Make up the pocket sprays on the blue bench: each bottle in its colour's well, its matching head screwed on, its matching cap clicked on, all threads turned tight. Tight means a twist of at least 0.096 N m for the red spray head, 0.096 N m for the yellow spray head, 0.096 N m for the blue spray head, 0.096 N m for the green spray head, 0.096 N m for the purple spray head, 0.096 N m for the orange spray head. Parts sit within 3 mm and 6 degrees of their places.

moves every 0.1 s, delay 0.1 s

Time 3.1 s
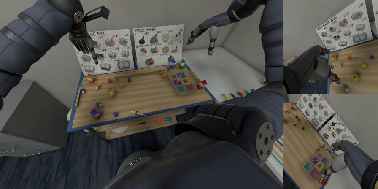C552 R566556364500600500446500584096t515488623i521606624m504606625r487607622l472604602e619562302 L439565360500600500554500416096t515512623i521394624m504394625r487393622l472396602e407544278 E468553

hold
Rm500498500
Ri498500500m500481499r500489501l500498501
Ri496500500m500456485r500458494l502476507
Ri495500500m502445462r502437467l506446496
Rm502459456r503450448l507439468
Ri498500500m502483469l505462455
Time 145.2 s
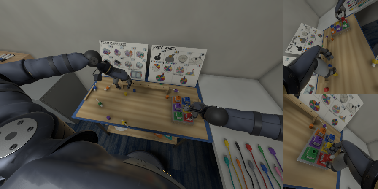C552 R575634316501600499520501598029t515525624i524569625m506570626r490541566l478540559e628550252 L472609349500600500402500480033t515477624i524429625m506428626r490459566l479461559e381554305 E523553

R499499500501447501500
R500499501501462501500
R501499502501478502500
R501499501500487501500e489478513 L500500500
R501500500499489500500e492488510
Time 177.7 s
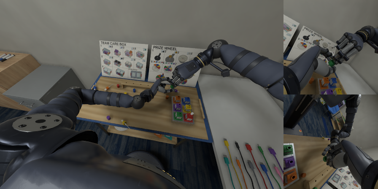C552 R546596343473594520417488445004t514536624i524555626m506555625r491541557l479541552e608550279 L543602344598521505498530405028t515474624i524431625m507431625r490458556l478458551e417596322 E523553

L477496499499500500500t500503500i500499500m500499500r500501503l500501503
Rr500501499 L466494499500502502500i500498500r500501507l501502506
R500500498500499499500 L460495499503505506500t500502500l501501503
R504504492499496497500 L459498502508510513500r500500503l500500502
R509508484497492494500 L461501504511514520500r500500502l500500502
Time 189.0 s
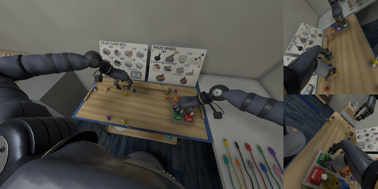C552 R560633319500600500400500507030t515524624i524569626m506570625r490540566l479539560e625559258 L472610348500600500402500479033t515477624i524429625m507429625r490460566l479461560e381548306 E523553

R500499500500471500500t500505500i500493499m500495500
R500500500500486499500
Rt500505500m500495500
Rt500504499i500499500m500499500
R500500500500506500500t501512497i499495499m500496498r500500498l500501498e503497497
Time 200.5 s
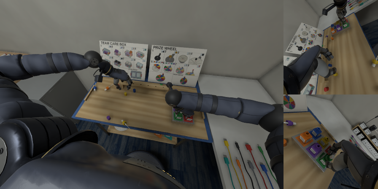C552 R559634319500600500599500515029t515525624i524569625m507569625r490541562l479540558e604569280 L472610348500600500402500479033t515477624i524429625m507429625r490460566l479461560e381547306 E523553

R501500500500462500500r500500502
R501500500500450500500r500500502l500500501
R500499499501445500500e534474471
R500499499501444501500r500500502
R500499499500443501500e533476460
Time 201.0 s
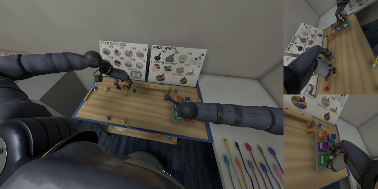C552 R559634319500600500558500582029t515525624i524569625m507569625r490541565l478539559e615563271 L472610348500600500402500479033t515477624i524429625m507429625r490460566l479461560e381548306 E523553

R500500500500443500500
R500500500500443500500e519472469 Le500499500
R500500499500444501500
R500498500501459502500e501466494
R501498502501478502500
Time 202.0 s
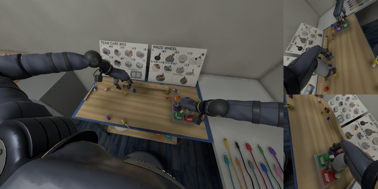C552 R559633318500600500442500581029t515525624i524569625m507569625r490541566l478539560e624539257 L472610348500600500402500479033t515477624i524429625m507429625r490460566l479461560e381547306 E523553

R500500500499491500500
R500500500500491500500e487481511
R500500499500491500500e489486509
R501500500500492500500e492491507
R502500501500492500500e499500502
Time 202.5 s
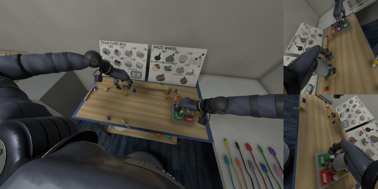C552 R559633318500600500429500570029t515525624i524569625m507569625r490541566l478539560e618529263 L472610348500600500402500479033t515477624i524429625m507429625r490460566l479461560e381547306 E523553

R500500501500489500500e509514494
R498500500500481500500e522540484
R499500499500474500500
R503500499500471500500
R501500499500466501500
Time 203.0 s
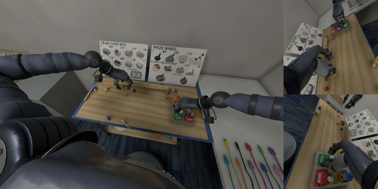C552 R559634319501600500410501544029t515525624i524569625m507569625r490541566l478539560e624542259 L472610348500600500402500479033t515477624i524429625m507429625r490460566l479461560e381547306 E523553

R499500500500455501500
R499500501500451500500e484520525
R499500501500457500500
R500499500500469500500t500504500i500496500m500496500
R500500499500485500500
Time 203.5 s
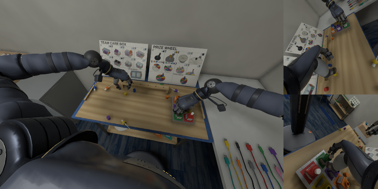C552 R559633318499600500404499471029t515525624i524569625m507569625r490541566l478539560e620556265 L472610348500600500402500479033t515477624i524429625m507429625r490460566l479461560e381547306 E523553

Ri500496500
Rt500503500i500496500m500496500
R501500500500505499500t500501500i500499500m500500501
R500501500500516499500t501511497i499495498m500496498r500500498l500500499
R500501500500530500500t502522493i498491497m499491496r500500497l501500497e515492480
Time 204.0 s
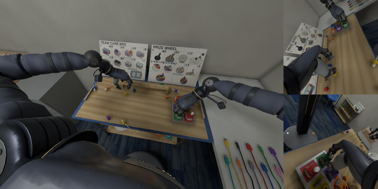C552 R559633319500600500405500469021t515528624i524565625m507564625r490541566l478539560e618556268 L472609348500600500402500479033t515477624i524429625m507429625r490460566l479461560e381547306 E523553

R500501499500544500500t504526490i498488496m499489495
R501500499500548500500r500500497l501501497e515479476
R500500499500540501500t505525491i498486496m500489496r500500497
R500500500501531500500l500500498
R499500500501527500500t504523492r500500497l500500498e494467504
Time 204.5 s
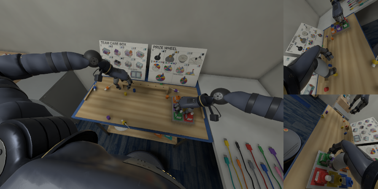C552 R559633319500600500408500539017t514532623i524564625m506562624r490541561l479540555e625549258 L472609348500600500402500479033t515477624i524429625m507429625r490460566l479461560e381547306 E523553

R499501500500525500500t504521492i498487496m499491496l500500498
R500500501500521500500t504519494i498489497m499492497r500501497l500501498e476454521
R499500499499514500500t504517495i498490497m500493498r500501497l500501498e482470514
R497501497499510501500t504515495m500494498l500501498e504505496
R500501499500511500500t503515496i499491497m500495498r500501498
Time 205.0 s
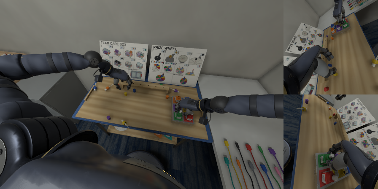C552 R559634318500600500428500569017t514531624i524564625m506562625r490541557l478541552e619530263 L472610348500600500402500479033t515477624i524429625m507429625r490460566l479461560e382547306 E523553

R503501500500512500500t504514496i499492498l500501499
R503501501500512500500t504515496r499501499
R500500501500512500500r499501499
R499500501500512499500
R500501501500511499500 L499500500
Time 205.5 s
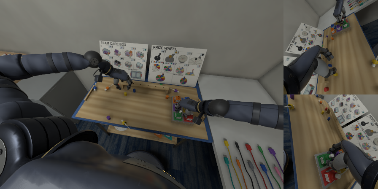C552 R559634318499600500444500583017t515531624i524564626m506562625r490543556l478542551e626543255 L472610348500600500402500479033t515477624i524429625m507429625r490460566l479461560e381547306 E523553

R501501500500511500500t503513496m500496498
R501501499500522500500e503521496 L501499500
R501501499500538500500t502513496m500496499
R501501501500549500500t502514496i498491497e492532513
R500501501500555500500t503515495m500495498 L500500500
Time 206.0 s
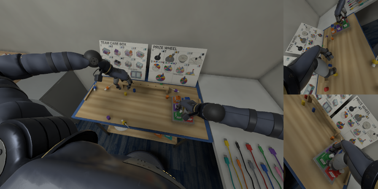C552 R559633318500600500485500599017t514531624i524564626m506562625r489543556l478542551e628554253 L472609348500600500402500479033t515477624i524429625m507429625r490460566l479461560e381547306 E523553

R499500501500557500500e474526537
R499500500500557499500t503514496
R500501500499557499500t503516495i499490497e464524539
R500501499499558499500t503517495m500495498e464515537
R500501499499553499500i499489496e464498536
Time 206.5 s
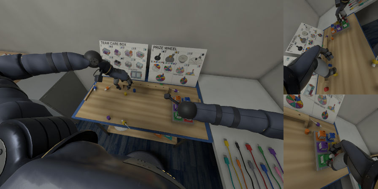C552 R560634318499600500577501563017t514531624i524564625m506562624r489543556l478542551e615568269 L472610348500600500402500479033t515477624i524429625m507429625r490460566l479461560e381547306 E523553

R499500500499542499500e470486530
R500500500499529499500t502510497i499494498m500497499e481482520
R500500500499514500500t501501500i499500500m500499500e490484511
Rt500499500i500502500m500501500
R500500500t500498500i500503500m500503500 L500500500
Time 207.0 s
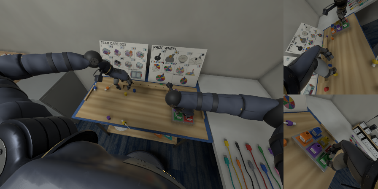C552 R559634319500600501599500513019t514530624i524565625m506563625r489543556l478542551e603564282 L472610348500600500402500479033t515477624i524429625m507429625r490460566l479461560e382547306 E523553

R500500500t501497500i500504500m500504500
hold
Rm500503500r500500501l500500501
Rt500498500r500499504l501498503
Rt500498500m500502500r501497505l501497504
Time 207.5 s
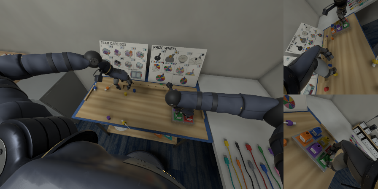C552 R559634319499600500599500513027t514526624i524569625m506567625r490543556l478542551e603563282 L472610348500600500402500479033t515477624i524429625m507429625r490460566l479461560e381547306 E523553

Rr500498506l500499503e502509497
Rr500499503l500500502e502517495
R500500499500496500500r500500502l500500502e503520493
R501500499500485500500r500500502e508509491
R501500500500471500500l500500502
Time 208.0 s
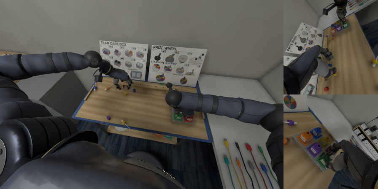C552 R559634318499600500598501518029t514525624i524569625m506569625r490540563l478540556e604568280 L472610348500600500402500479033t515477624i524429625m507429625r490460566l479461560e381547306 E523553

R501499500501457500500r500500502
R500500499500448500500r500500502l501500502e529476477
R500500499500444500500r500500502
R500499500500443500500e533476464
R500499499501443501500l500499501e530476461
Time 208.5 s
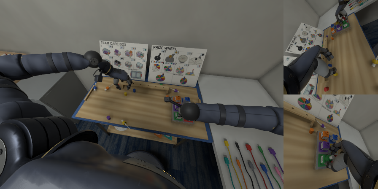C552 R559634319500600499550501586029t514525624i524569625m506569625r490540566l479540559e616561270 L472610348500600500402500479033t515477624i524429625m507429625r490460566l479461560e381547306 E523553

R500499499501443501500
R500499499500443501500e515471473
R500499500500449501500
R500498502501467501500 L500500500
R500499502501483501500
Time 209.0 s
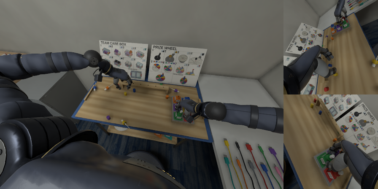C552 R559633318501600500457500590029t514525624i524569625m506569625r490540566l478539559e626545256 L472609348500600500402500479033t515477624i524429625m507429625r490460566l479461560e381547306 E523553

R500500500500490501500
R501499500499491501500
R501500500499491500500
R500500501500491500500
R499500500500491500500
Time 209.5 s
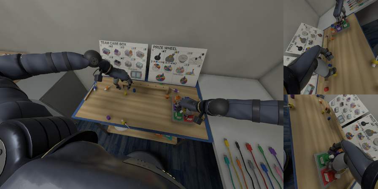C552 R559633318500600500440500580029t514525624i524569625m506569625r490540566l478539559e623536259 L472609348500600500402500479033t515477624i524429625m507429625r490460566l479461560e381547306 E523553

R500499500500492500500
R500500498499491500500e489484510
R500500499500491500500e491489508
R502500502501492500500e497497503
R501500501500491500500e504508498
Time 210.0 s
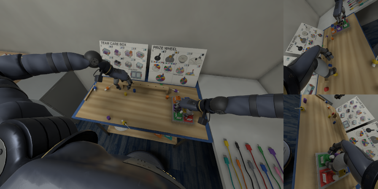C552 R559634318500600500428500569029t514525624i524569625m506569625r490540566l478539559e617529264 L472610348500600500402500479033t515477624i524429625m507429625r490460566l479461560e381547306 E523553

R499500500500486500500e519530486
R499500499500479500500
R502500499500475500500
R502499499500474500500e507534495
R500500500500469500500
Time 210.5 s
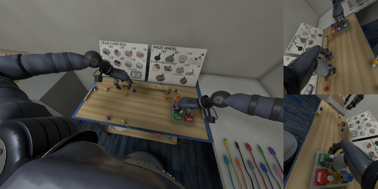C552 R559634319500600500409500542029t514525624i524569625m506569625r490540566l478539559e625545258 L472610348500600500402500479033t515477624i524429625m507429625r490460566l479461560e381547306 E523553

R498500501500458500500e491523516
R499500500500452501500
R499499500500457501500
R500500500500469500500t501504500i500496500m500496500e485505520
R500500500500485499500
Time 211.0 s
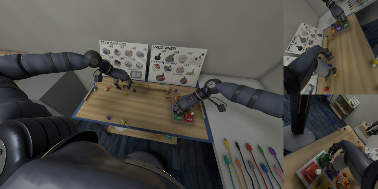C552 R559633318499600500404499471029t514525624i524569625m506569625r490540566l478539559e620556265 L472610348500600500402500479033t515477624i524429625m507429625r490460566l479461560e381547306 E523553

Ri500495500
R501500500t500503500i500496500m501496500
R501501500500505500500t500499500i500499500m501499500
R500501500500516500500t501507498i499497499m500498499r500500499l501500499 L500500500
R500501500500530500500t502515496i499494498m499496498r500500497l501500497e515493480
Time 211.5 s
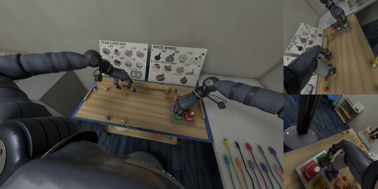C552 R559633319500600500405500469022t515527624i524564625m507564625r490540566l478539559e618556268 L472609348500600500402500479033t515477624i524429625m507429625r490460566l479461560e381547306 E523553

R501501499500544500500t502520494i499491497m499493497
R501500499500548500500m500493497r500500497l501500497e515479476
R500500499500541500500t503520493i498489497m500491497r500500497l501501497
R499500500501532500500t504523492i497488496m500490496
R499500501501528500500t504524491m499489496r500500497l500500498e492464506
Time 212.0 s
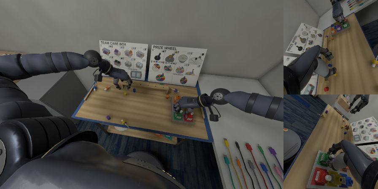C552 R559634319500600500408500540017t514531623i524563625m506563624r490540562l479539555e625548258 L472609348500600500402500479033t515477624i524429625m507429625r490460566l479461560e381547306 E523553

R500500501500525500500t504523491r500500497l500500498
R501500501500520500500t503522492m500491496e476456520
R498500498499513501500t503521492r500501498l500501498e486477510
R496500497499509501500t502520493i499488496m500492497e510514491
R500500500500510500500i499489496m500492497r500501499l500501499e523535479
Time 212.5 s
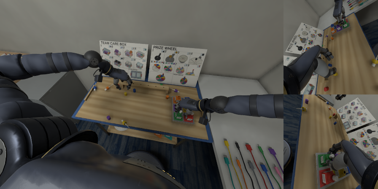C552 R559634318499600499428500569017t515531624i523564625m506563624r490540558l479540552e619530263 L472610348500600500402500479033t515477624i524429625m507429625r490460566l479461560e382547306 E523553

R504500501501512500500t502520493i499490497r500501499l500501499
R503500501500512500500
R499500501500511500500
R499500501500510499500t503519494m500492497r499501499l500501500
R500500500500510500500t503518494
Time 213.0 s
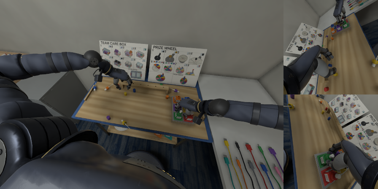C552 R559634319500600500443500582017t515531623i524563625m506563624r490541557l478541551e626544255 L472610348500600500402500479033t515477624i524429625m507429625r490460566l479461560e381547306 E523553

R501500499500510500500m500493497r499501499
R501500499500514500500i498491497r500501499
R500501500500529500500t502517494
R499501500500544500500e495534507
R500500500500553500500t502519494i498490497m500492497r500501500
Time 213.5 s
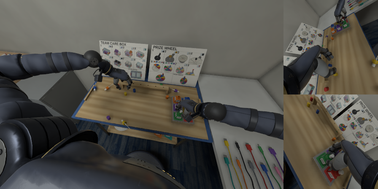C552 R559634318500600499476500597017t515531623i524564625m506563624r490543556l478542551e628554252 L472610348500600500402500479033t515477624i524429625m507429625r490460566l479461560e381547306 E523553

R500500501500556499500e478527533
R499500500500557499500e470523541
R499500500500557499500
R499500500499557499500e464523537 L500500500
R499501500499556499500e462507538
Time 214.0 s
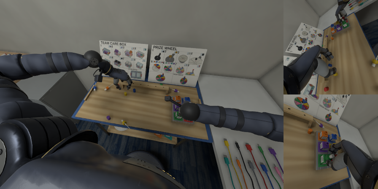C552 R560634318499600501571500571017t515531624i524564625m506563624r490543556l478542551e617569267 L472610348500600500402500479033t515477624i524429625m507429625r490460566l479461560e381547306 E523553

R499501500499548499500e469490533
R499500500499536499500t502515495i498492497m499494497e476481526
R499500500499521499500t501506498i499497499m500498499e487484515
Rt500499500i500501500m500501500e493489508
Rt500498500i500502500m501502500
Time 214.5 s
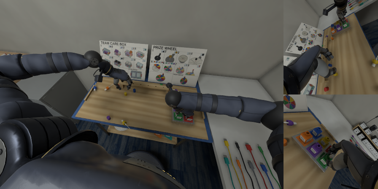C552 R559634319500600500599500513019t515530624i524564625m506564624r490543556l478542551e603566281 L472610348500600500402500479033t515477624i524429625m507429625r490460566l479461560e382547306 E523553

Rt500497500i500503500m500503500
R500499500t500497500i500503500m500503500
L499500500
Rr500499501l500500501 L500500500
Rt500499500i500501500r500500503l500500502
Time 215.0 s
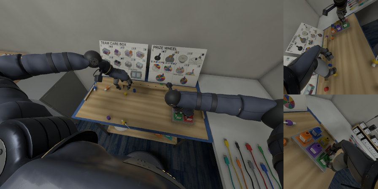C552 R559634319500600500599500513026t515526624i524568625m506568624r490543556l478542551e603565282 L472610348500600500402500479033t515477624i524429625m507429625r490460566l479461560e381547306 E523553

Rt500498501m500501501r500498505l501498505
Rr500499503l500498503e502508497
Rr500497504l501498505e503517494
R501501499500496500500m500501500r500498504e505520491
R501501499500485500500l501499503e509510490
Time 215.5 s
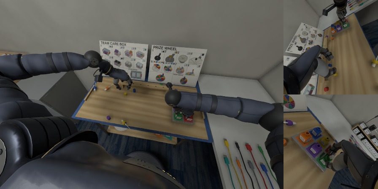C552 R559634319500600500599500514029t514524625i524569625m506569625r490540562l478540557e603568281 L472610348500600500402500479033t515477624i524429625m507429625r490460566l479461560e381547306 E523553

R500500500500471500500r500500502l500500502
R500499500500457500500r500500502
R500499499500448500500l500500501e531476476
R501500499500444501500r500501501e535473468
R501500499500443501500
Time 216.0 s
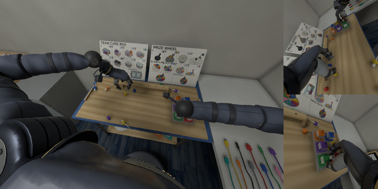C552 R559634319500600499567500574030t514524625i524569625m506569625r490539566l478539560e613565273 L472610348500600500402500479033t515477624i524429625m507429625r490460566l479461560e381547306 E523553

R500499499501443501500e530476461
R500499499501443501500
R500499500500443501500e516468473
R500499500500449501500
R500498501501466501500
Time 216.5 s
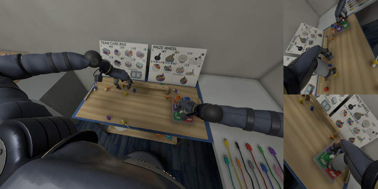C552 R559634318501600499470501596030t514524625i524569625m506569625r490540566l478539560e626551256 L472610348500600500402500479033t515477624i524429625m507429625r490460566l479461560e381547306 E523553

R500499502501483501500
R500500501500490501500
R500500500499491501500
R501499500499491500500
R500499500500491500500
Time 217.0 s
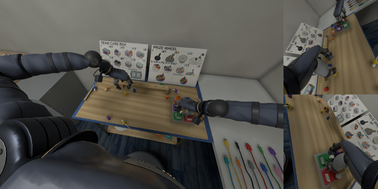C552 R559634318500600500443500582030t514524625i524569625m506569625r490540566l478539560e625540257 L472610348500600500402500479033t515477624i524429625m507429625r490460566l479461560e381547306 E523553

R499500500500491500500
R500500500500491500500
R501500499499491500500e486481512
R501500500500491500500e489487509
R501500501501492500500
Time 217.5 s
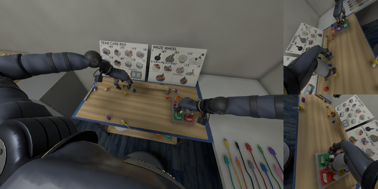C552 R559634318500600499430500571030t514524625i524569625m506569625r490540566l478539560e618530263 L472610348500600500402500479033t515477624i524429625m507429625r490460566l479461560e381547306 E523553

R500500501501491500500e506510496
R499500500500485500500e521536484
R500500499499478500500
R502500499500475500500
R501499499500474500500
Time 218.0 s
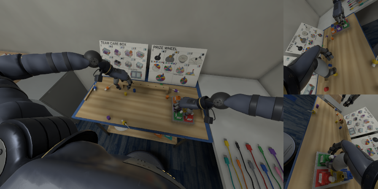C552 R559634319500600500413500549030t514524625i524569625m506569625r490540566l478539560e624541259 L472610348500600500402500479033t515477624i524429625m507429625r490460566l479461560e381547306 E523553

R499500500500468500500
R499500501500457500500
R500500500500452501500
R500500500500458501500
R500500500500471500500t501506500i500496500m500495500
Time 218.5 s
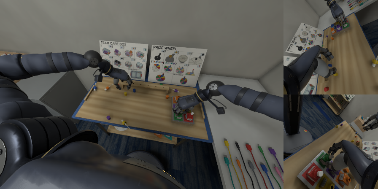C552 R559633318499600500402499482030t514524625i524569625m506569625r490540566l478539560e622557263 L472610348500600500402500479033t515477624i524429625m507429625r490460566l479461560e381547306 E523553

R500500500500486499500
Rt500506500i500496500m500495500
Rt500501499i500501500m500501500
R500501500500507500500t501513496i499495499m500495498r500500499l500500499e502496498 L500500500
R499501500500518500500t503525490i498488496m499489495r500500497l501500497
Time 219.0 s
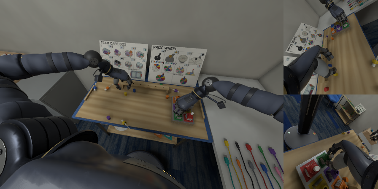C552 R559634319500600500407500464022t515529624i524566625m506566625r490540566l478539560e618559268 L472610348500600500402500479033t515477624i524429625m507429625r490460566l479461560e381547306 E523553

R500501500500531500500t504534485i497482494m499484493
R500500499500545500500r500500497l501501497e519487473
R500499499500548500500i497482493m500485493r500500497l501500498
R500499499501538500500l500500498
R500499500501528500500r500500497l500500498
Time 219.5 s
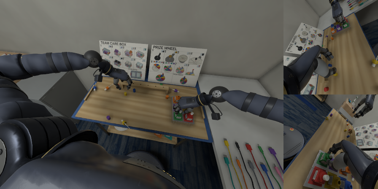C552 R559634319500600500405500530016t514533623i523565625m506563624r490540561l479540556e625553258 L472610348500600500402500479033t515477624i524429625m507429625r490460566l479461560e381547306 E523553

R500500500500524500500t505530487i498482494m500485494l500500498e499474499
R500500500500524500500i498483494m500486494r500501497l500501498 L500500500
R500500500500522500500
R499499499500518501500t505528488i497484495l500501498e492478507
R499499499499516501500i497485495m499487495r499501498
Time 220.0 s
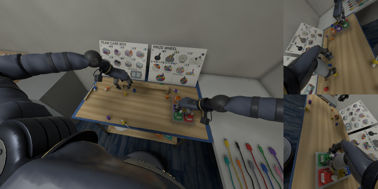C552 R560634319501600500425500567016t514533623i524564625m507563624r490541558l479541553e623538259 L472609348500600500402500479033t515477624i524429625m507429625r490460566l479461560e381547306 E523553

R500500499500516500500t505527489l500501499
R501501500500516500500t505526490m499488495r500501499l500501499
R501500501500517500500t505525490r500502499
R500500501500517500500i498486495
R500500500500522500500t504524490m500489495
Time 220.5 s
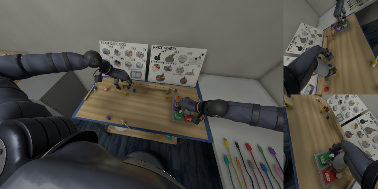C552 R559634318500600500448500585016t515533624i524565625m506563624r490543556l478542551e627546254 L472610348500600500402500479033t515477624i524429625m507429625r490460566l479461560e381547306 E523553

R500500500500536500500
R500500500500548500500t504525490e494532510
R500500500501554500500
R499499501500557499500e476525536
R499499501500558499500t508526490m499487495
